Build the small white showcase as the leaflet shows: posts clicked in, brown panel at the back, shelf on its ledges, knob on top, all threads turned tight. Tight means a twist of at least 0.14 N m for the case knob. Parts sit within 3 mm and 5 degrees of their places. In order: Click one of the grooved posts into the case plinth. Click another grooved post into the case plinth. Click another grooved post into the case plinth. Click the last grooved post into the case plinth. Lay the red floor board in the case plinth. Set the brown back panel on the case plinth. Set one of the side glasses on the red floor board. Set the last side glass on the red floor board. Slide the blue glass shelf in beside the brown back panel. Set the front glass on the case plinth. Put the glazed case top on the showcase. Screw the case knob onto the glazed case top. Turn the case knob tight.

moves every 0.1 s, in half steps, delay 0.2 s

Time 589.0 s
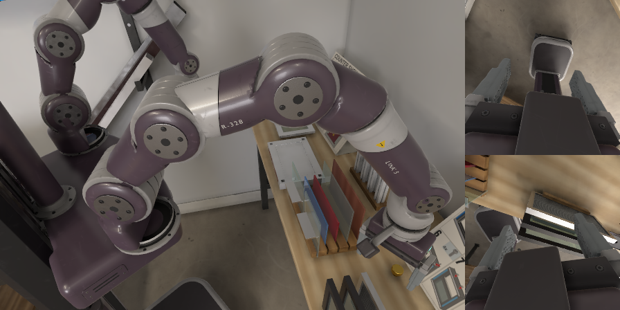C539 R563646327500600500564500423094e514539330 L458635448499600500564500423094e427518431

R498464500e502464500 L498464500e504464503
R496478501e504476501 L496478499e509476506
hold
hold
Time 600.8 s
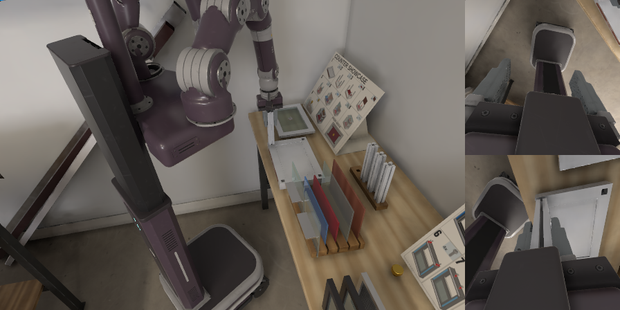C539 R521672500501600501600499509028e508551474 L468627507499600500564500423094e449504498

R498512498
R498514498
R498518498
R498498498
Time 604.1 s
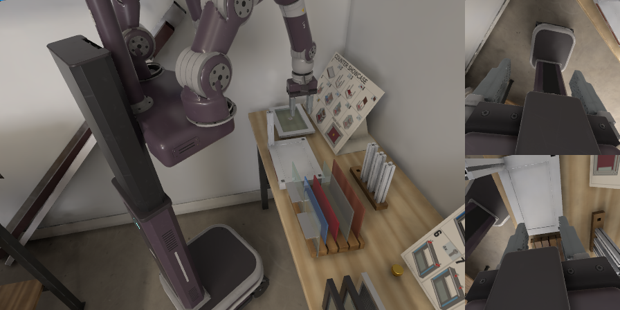C539 R552649475500600501600500510050e525532452 L468627507499600500564500423094e449504498

R584508430
R582508432
R582508432498498498500
R582508432
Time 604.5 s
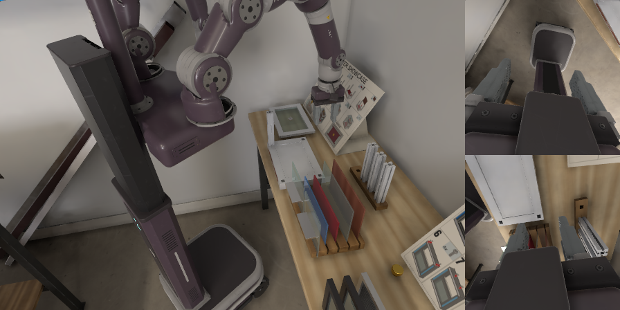C539 R572651459500600500599500511050e536536441 L469627507499600500564500423094e449504498

R584508432
R582508434
R577508437500498498500
R563506447
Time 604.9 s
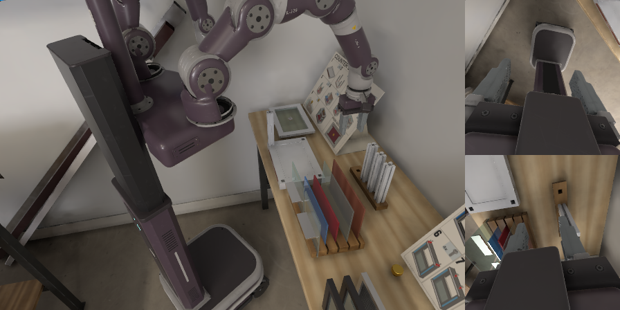C539 R589653446500600500599500511050e545544432 L469627507499600500564500423094e449504498

R544504463
R524500478
hold
hold
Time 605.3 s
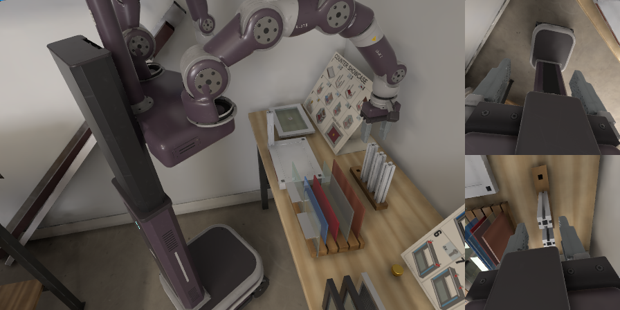C539 R599654437500600500599500512050e549550426 L469627506499600500564500423094e449504498

hold
hold
R498512500498500500492
R496530501
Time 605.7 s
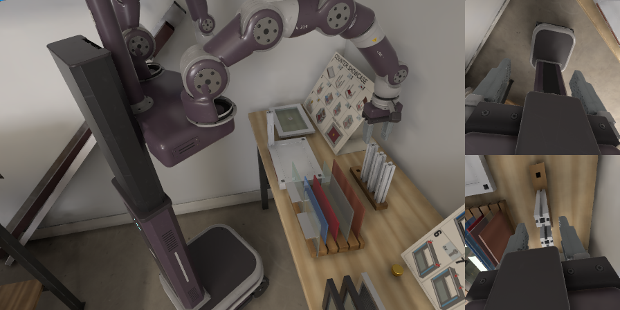C539 R599654437501600500599499512050e549549426 L469627507499600500564500423094e449504498

R496550501
R498564500
R498566500
R498558500
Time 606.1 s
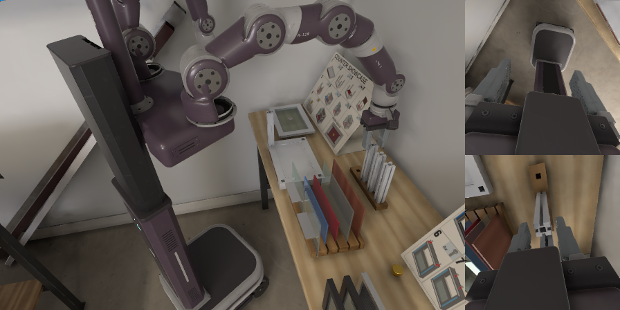C539 R599665437500600499599500512042e551559427 L469627507499600500564500423094e449504498

R496542499
R496524499
R496510499
hold
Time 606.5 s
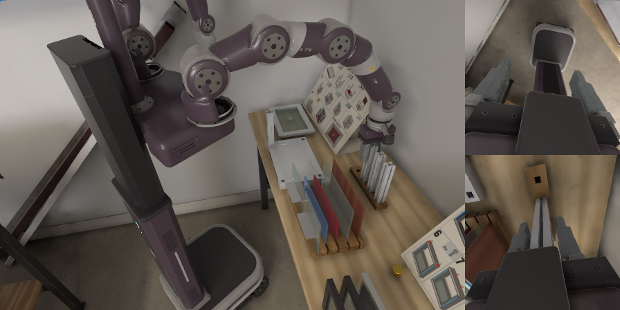C539 R599675437500600499599500512042e552568427 L469627506499600500564500423094e449504498

hold
hold
R498496500500500500460
R498496500500500500460
R498498502500500500460
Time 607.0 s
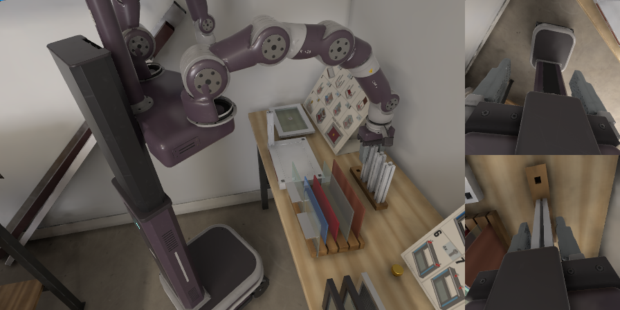C539 R599676437501600499599499512042e552568427 L469627507499600500564500423094e449504498

R498498502500500500490
R498496500500500500490
R498488500500500500490
R498478500
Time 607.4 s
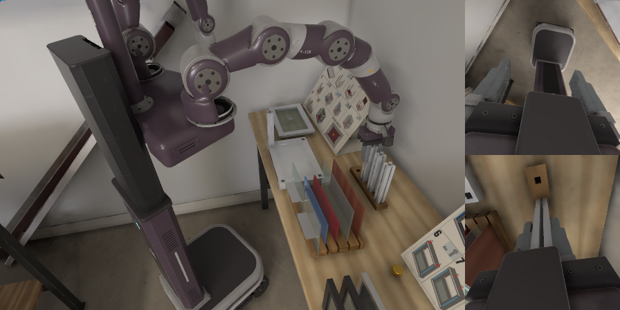C539 R599675437500600499599500512028e552568427 L469627506499600500564500423094e449504498

R498466500
R498456502
R496450501
R496450499
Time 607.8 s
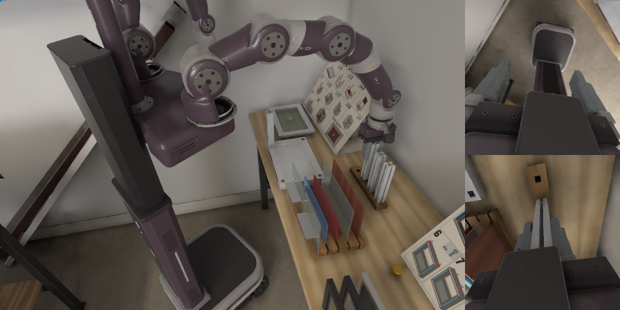C539 R600670437501600499599499512028e551562427 L469627507499600500564500423094e449504498

R498460500
R498474500
R500486500
hold
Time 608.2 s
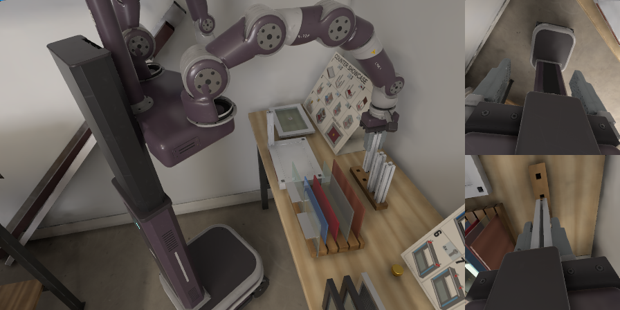C539 R599661437501600499599500512028e550555426 L469627507499600500564500423094e449504498

hold
hold
R490498512
R479498525
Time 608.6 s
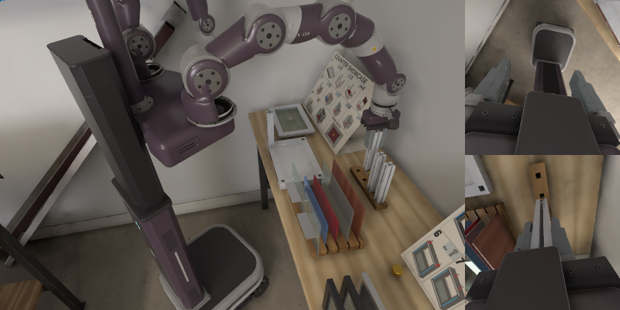C539 R599661437500600499599500512028e550555426 L469627507499600500564500423094e449504498

R467500545
R455500565
R445502575
R444500581502502500500
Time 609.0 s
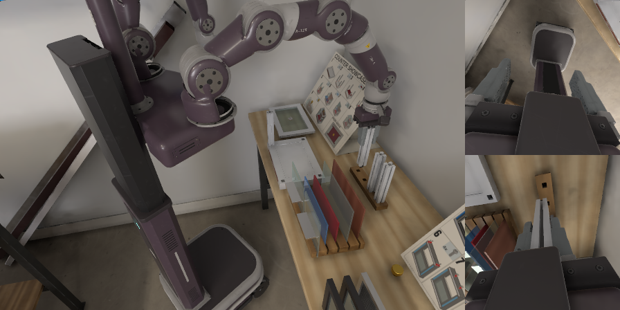C539 R593661447501600499599500512028e548553433 L469627506499600500564500423094e449504498

R442502581
R442502581
R444504581
R442504581502502500500
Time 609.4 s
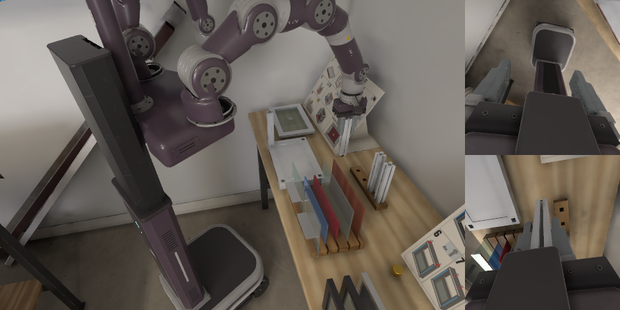C539 R581662465501600500599499511028e541551444 L469627507499600500564500423094e449504498

R442502581
R444502581
R444502581
R444504579500502500500
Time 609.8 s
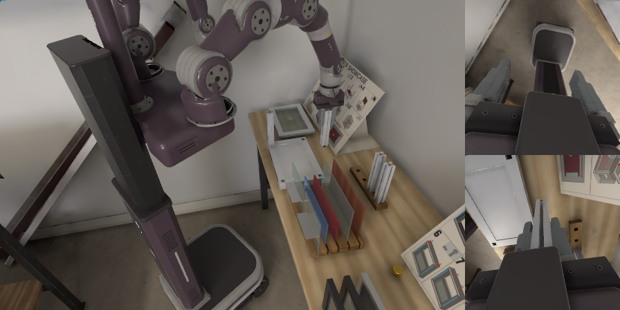C539 R568663483501600500599499510028e534552456 L468627507499600500564500423094e449504497

R447504575
R452506568
R469512543
R486518520
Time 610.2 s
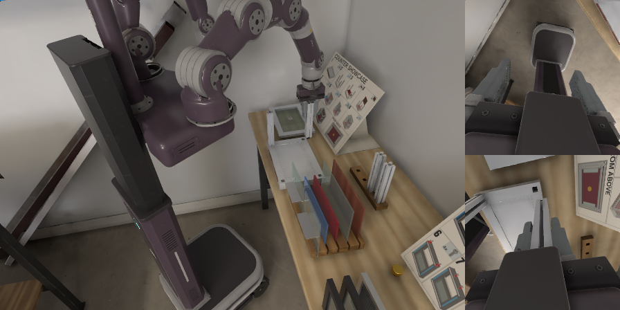C539 R557665500501600499600499509028e526555466 L468627507499600500564500423094e449504497

R497512506
hold
hold
hold
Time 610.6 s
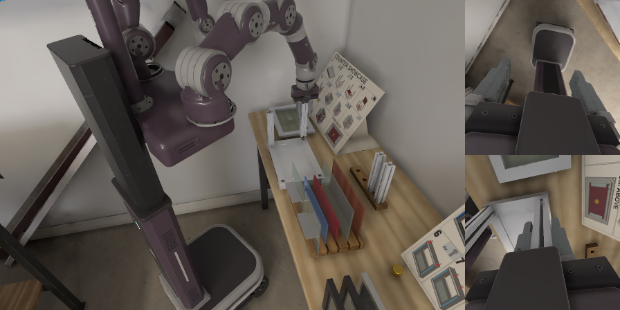C539 R556668503501600500600499509028e525559468 L468627507499600500564500423094e449504498

R498498498
R498500498
R499504496
R499506496
R501508496
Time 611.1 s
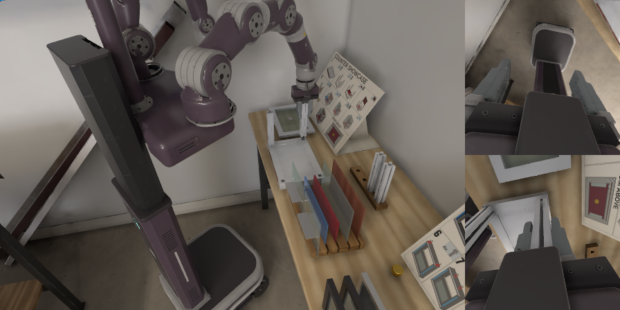C539 R555668503501600500600499509028e525559467 L468627507499600500564500423094e449504498

R501508496
R498508498
R498508500
R498508498
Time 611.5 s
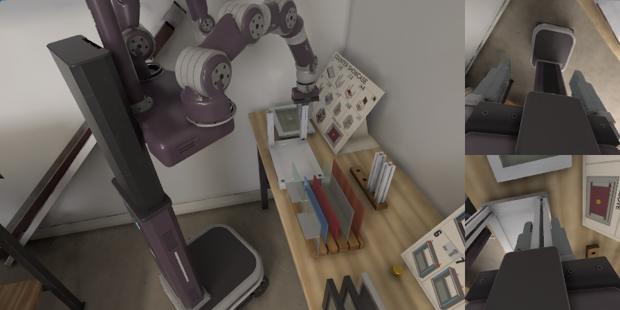C539 R556670502501600500600499509028e526561467 L468627507499600500564500423094e449504498

R498508498
R498508498
R498508498
R498512498
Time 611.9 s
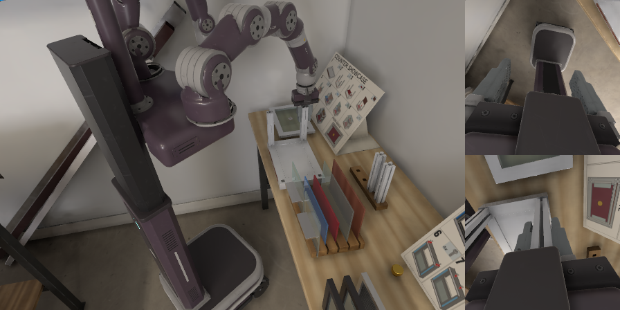C539 R556673502501600500600499509028e526563468 L468627507499600500564500423094e449504498

R498516498
R498518498
R500500500
R498500498
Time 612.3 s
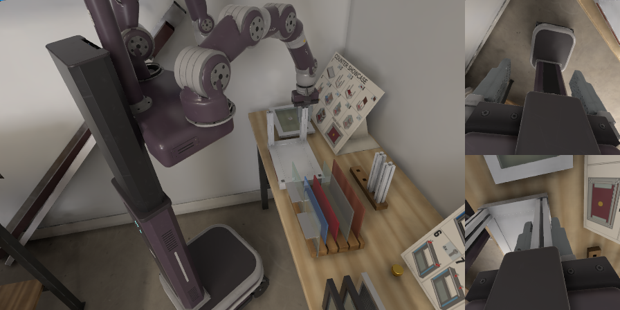C539 R556673503501600500600499509028e526564468 L468627507499600500564500423094e449504498

hold
hold
hold
hold
